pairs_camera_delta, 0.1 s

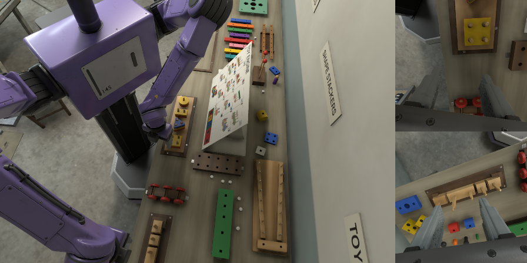R -205 323 628, -1 50 87, 30 -83 48, 56. L -142 39 915, -1 50 87, 93 33 -18, 60. Base. Camera 950, 1 -50 -87

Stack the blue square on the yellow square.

R: position x=+1 y=+0 z=+0 | L: position x=+7 y=+5 z=-1 grip=+6 | base forward=+0 left=+0 turn_left=+0.0
